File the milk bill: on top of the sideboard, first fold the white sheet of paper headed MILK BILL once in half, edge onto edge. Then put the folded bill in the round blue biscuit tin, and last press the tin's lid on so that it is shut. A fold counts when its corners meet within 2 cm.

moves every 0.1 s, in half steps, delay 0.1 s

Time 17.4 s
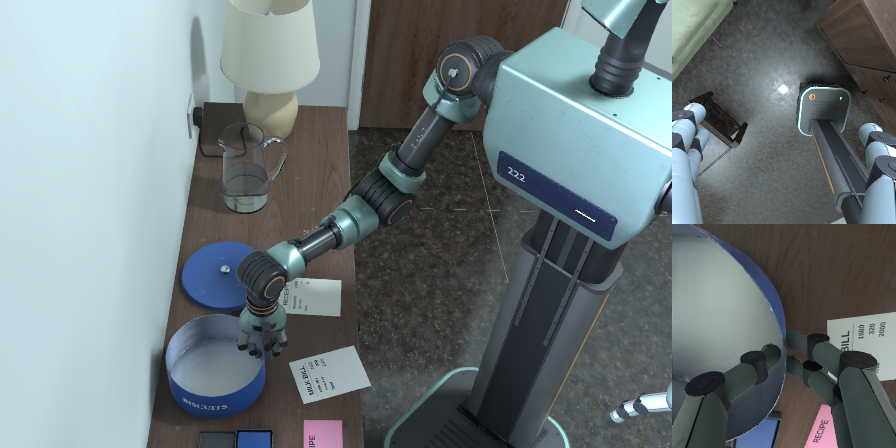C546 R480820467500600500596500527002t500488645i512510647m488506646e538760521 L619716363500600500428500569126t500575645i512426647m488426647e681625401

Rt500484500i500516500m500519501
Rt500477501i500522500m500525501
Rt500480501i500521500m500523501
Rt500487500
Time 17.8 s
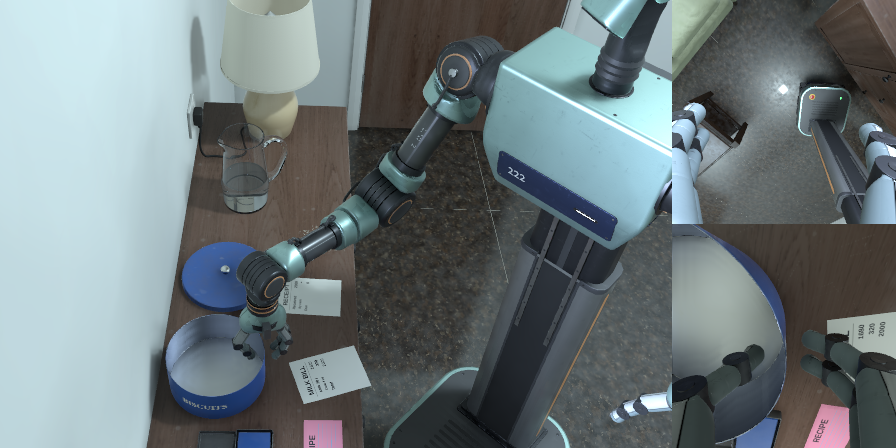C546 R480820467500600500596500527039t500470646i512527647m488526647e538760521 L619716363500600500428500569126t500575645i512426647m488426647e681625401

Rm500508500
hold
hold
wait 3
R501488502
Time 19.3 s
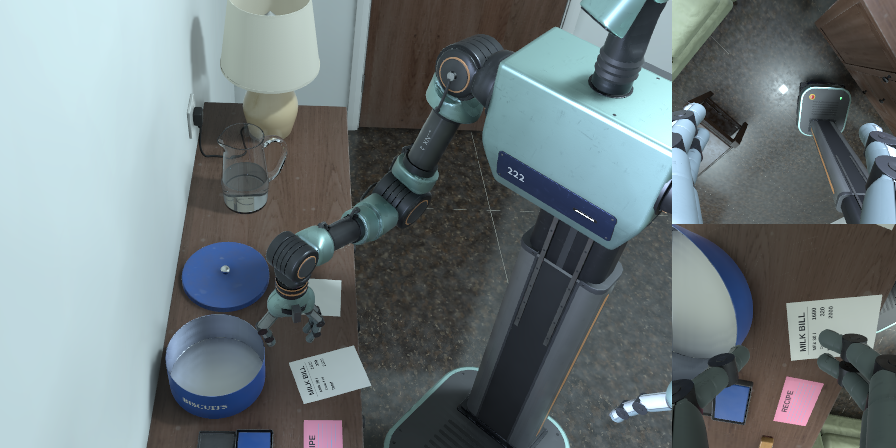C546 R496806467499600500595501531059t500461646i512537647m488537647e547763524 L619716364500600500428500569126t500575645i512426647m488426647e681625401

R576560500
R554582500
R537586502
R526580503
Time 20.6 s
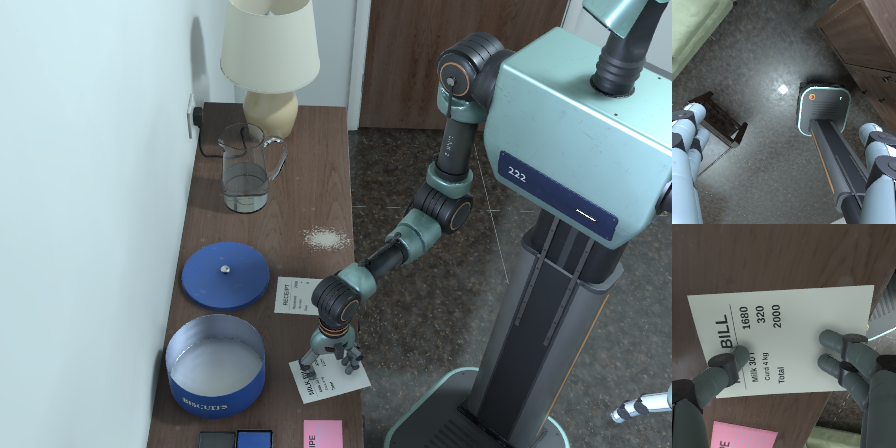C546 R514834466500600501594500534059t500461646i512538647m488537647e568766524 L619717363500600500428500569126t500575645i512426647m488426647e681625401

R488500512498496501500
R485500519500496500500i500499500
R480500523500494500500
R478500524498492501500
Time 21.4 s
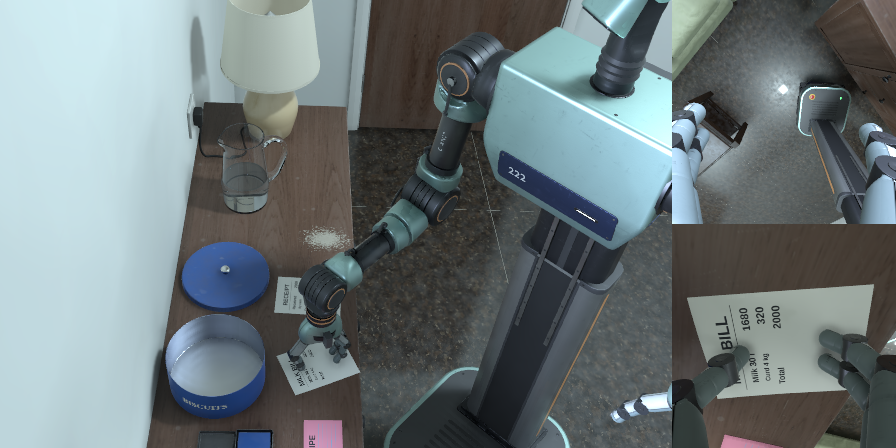C546 R507834473501600500591499541059t500461646i512538647m488538647e563766530 L619717363500600500428500569126t500575645i512426647m488426647e681625401

R484500517501496502500
R488500512501496502500
R492500511
R496500506498498501500
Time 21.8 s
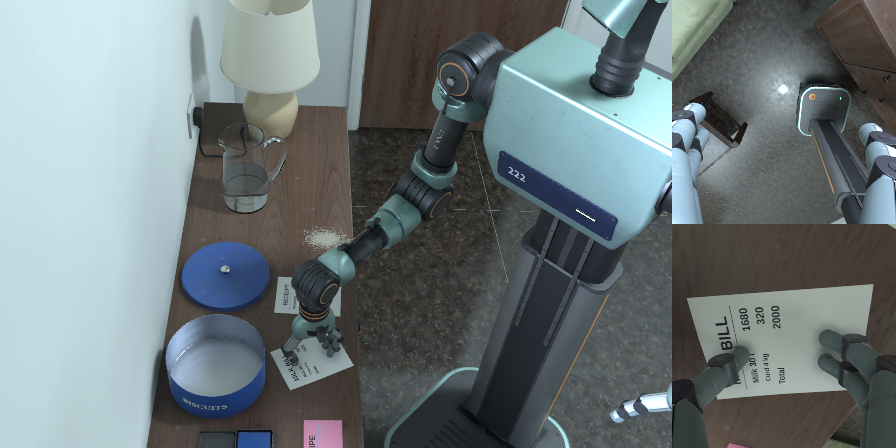C546 R504834476500600501590500544059t500461646i512537647m488537647e559766532 L619717363500600500428500569126t500575645i512426647m488426647e681625401

hold
R499500503
hold
hold
Rt500504500i500496500m500496500
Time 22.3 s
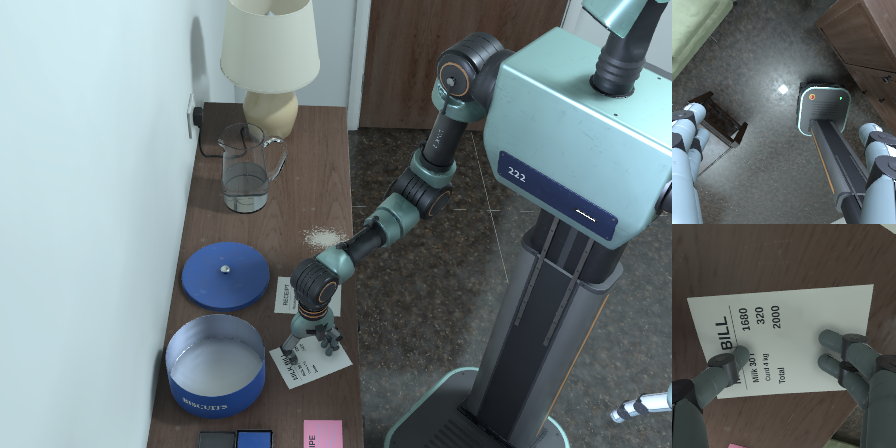C546 R504834476500600500590500545059t500461646i512537647m488537647e559765533 L619717363500600500428500569126t500575645i512426647m488426647e681625401

Rt500512500i500488500m500488500
Rt500504500i500497500m500497500
Rt500505499i500496499m500496499
Rt500505499i500495499m500496499
hold
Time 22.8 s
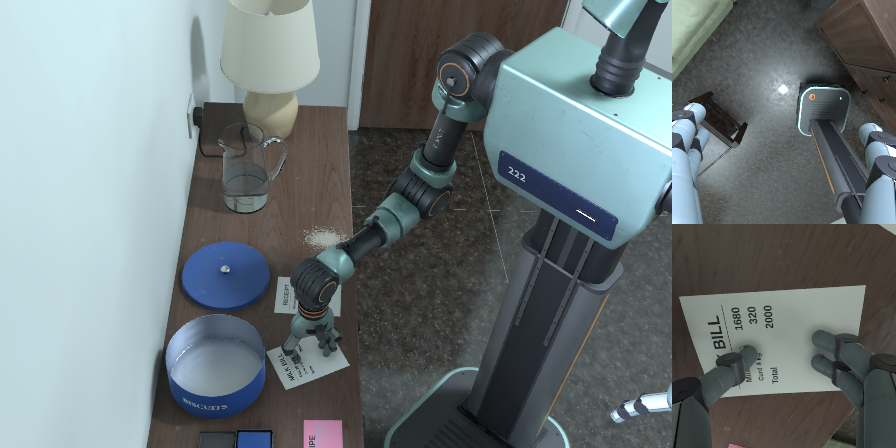C546 R504834476500600500590500545046t500468645i512532646m488531646e559765533 L619716363500600500428500569126t500575645i512426647m488426647e681625401

Ri500496500
Rt500503500i500497500m500497500
Ri500497500m500497500
R501498502t500502500m500497500
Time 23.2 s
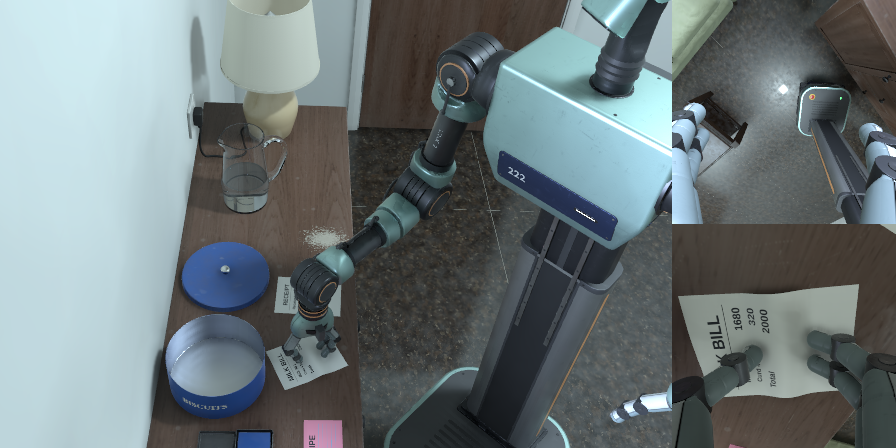C546 R504834476500600500589500545037t500473645i512527646m488527646e559765533 L619717363500600500428500569126t500575645i512426647m488426647e681625401

Rt500502500i500497500m500497500
Rt500503500m500497500
Ri500498500
hold
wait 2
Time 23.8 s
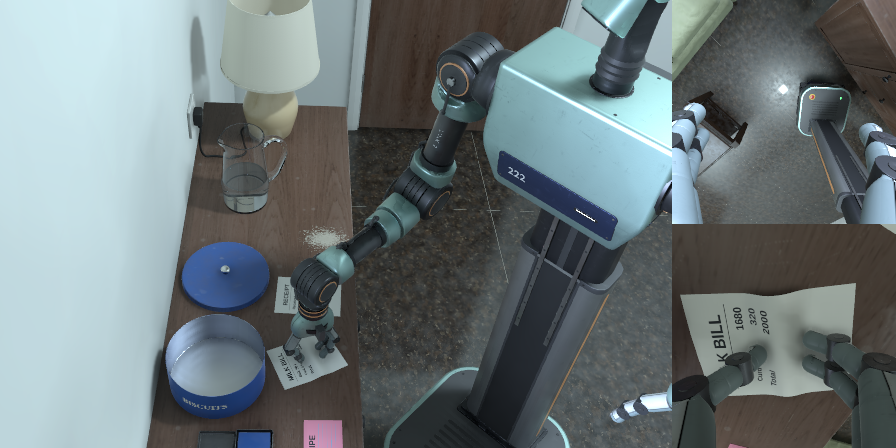C546 R504834476500600500589500545029t500477645i512524646m488523646e559765533 L619716363500600500428500569126t500575645i512426647m488426647e681625401

Rt500496501i500502501m500503501
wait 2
Ri500502500
Rt500498500i500502500
R501496502i500502500
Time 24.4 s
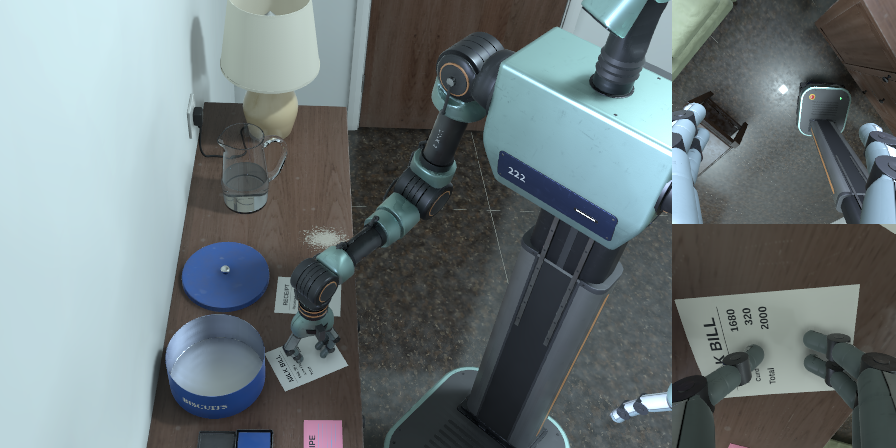C546 R504834476500600500589500545034t500474646i512525646m488525647e559765533 L619716363500600500428500569126t500575645i512426647m488426647e681625401

R501490502i500501500
R497488499500498500500
R492488497500496500500t500501500
R492492497
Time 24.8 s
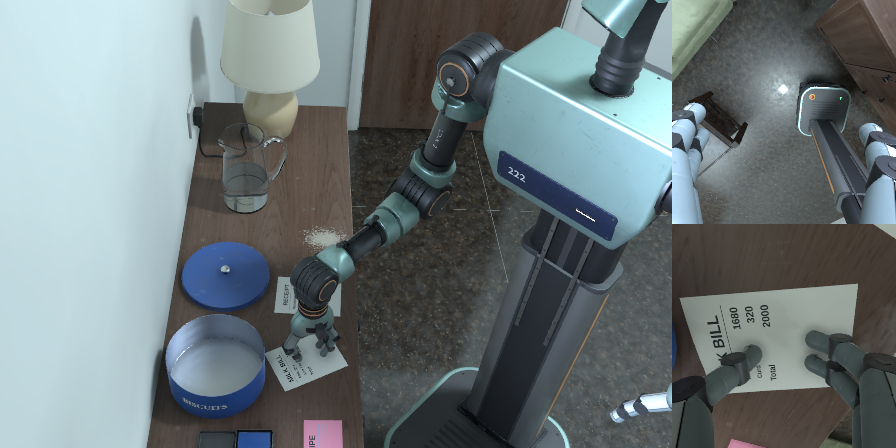C546 R504832476500600500589500545036t500472646i512526646m488526647e559765533 L619716363500600500428500569126t500575645i512426647m488426647e681625401

hold
R501498502
hold
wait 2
R496498500t500494500i500505500m500506500
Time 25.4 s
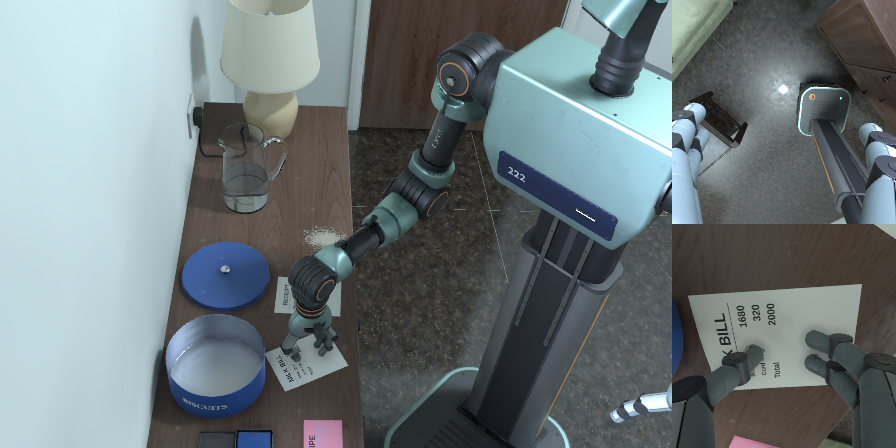C546 R503831476500600500589500546035t500473646i512526646m488526647e558765533 L619716363500600500428500569126t500575645i512426647m488426647e681625401

R492500497t500488500i500511500m500512500
R494502496
R497504499
R501506502
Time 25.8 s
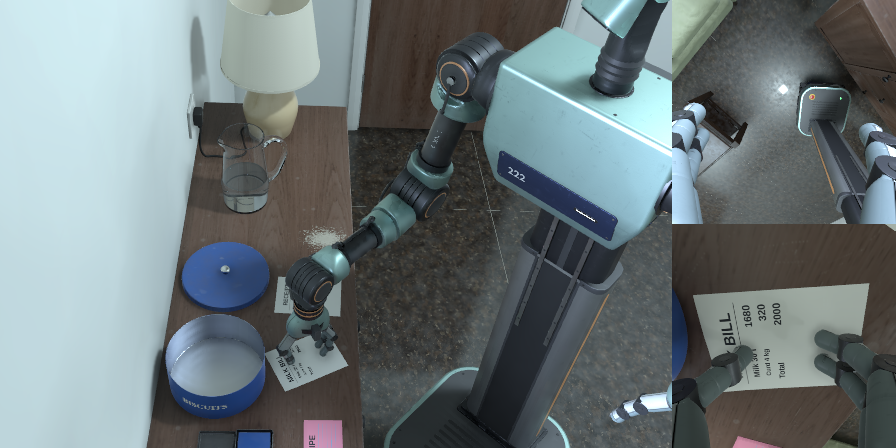C546 R502832475500600500589500546055t500463646i512535646m488535647e557765532 L619717363500600500428500569126t500575645i512426647m488426647e681625401

R501508502i500502500
R501510502
R501508502
hold
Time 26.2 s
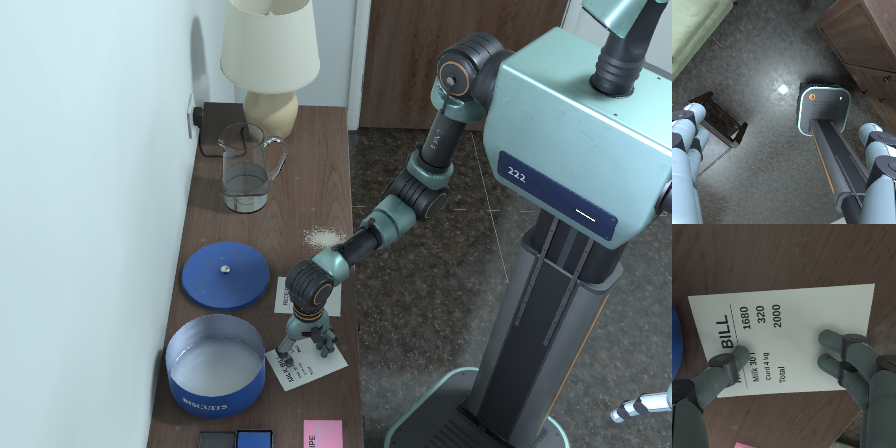C546 R502834475500600500589500546058t500462646i512537646m488537646e557765531 L619716363500600500428500569126t500575645i512426647m488426647e681625401

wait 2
R501504502500500500500t500509500i500492500m500492500
Rt500502500i500499500m500499500
Rt500505499i500496500m500496500
Rt500507498i500494499m500494499
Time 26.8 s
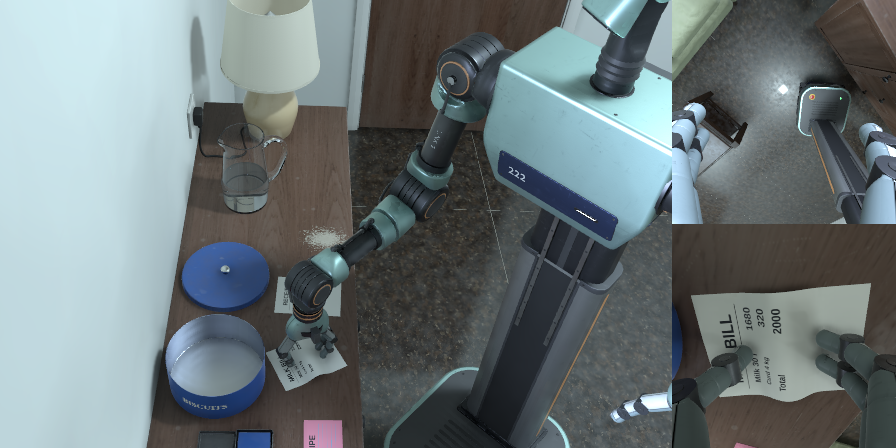C546 R502834475500600500589500546052t500465646i512534646m488534646e557765531 L619717363500600500428500569126t500575645i512426647m488426647e681625401

R502502504
hold
Rt500504500i500496500m500495500
Rt500504500i500496500
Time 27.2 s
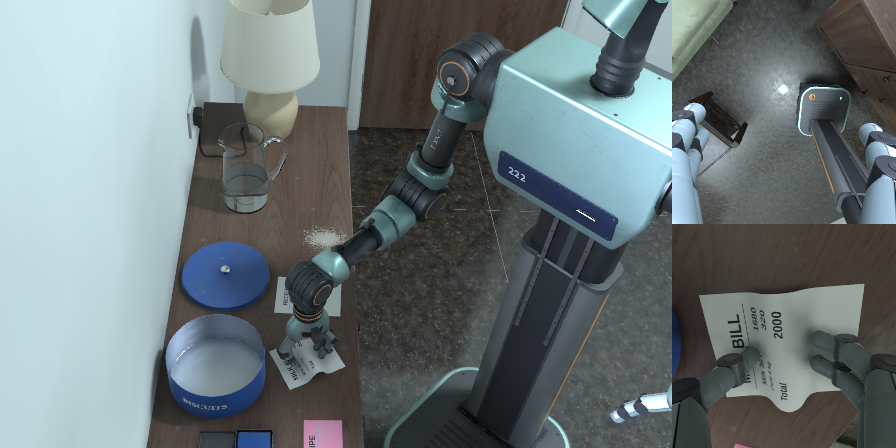C546 R502834475500600500589499546042t500471644i512530645m488530645e557765531 L619717363500600500428500569126t500575645i512426647m488426647e681625401

Rt500504500m500496500
Rt500504500i500496500m500496500
Rm500496500
Rt500503500i500496500m500496500
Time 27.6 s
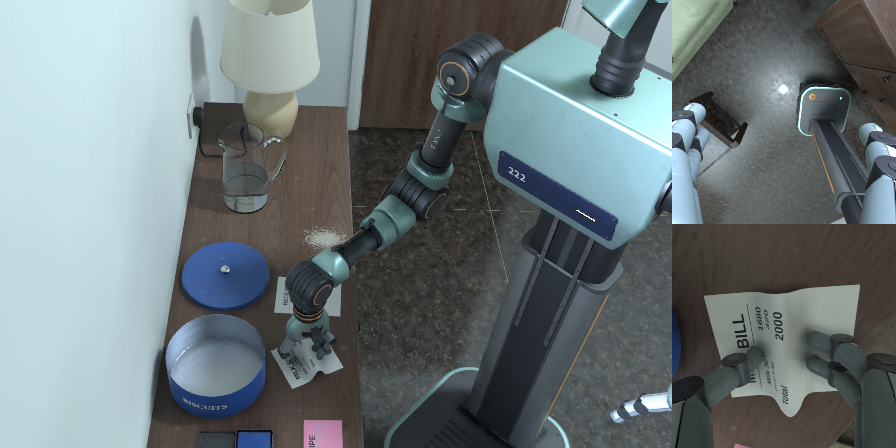C546 R502834475500600500589500546034t500475644i512526645m488526645e557765531 L619716363500600500428500569126t500575645i512426647m488426647e681625401

Rt500503500
Ri500497500m500497500
Rm500499500
Rt500500501i500499501m500499501
Rt500499501i500500501m500500501
hold
R499500503t500503500i500497500m500497500
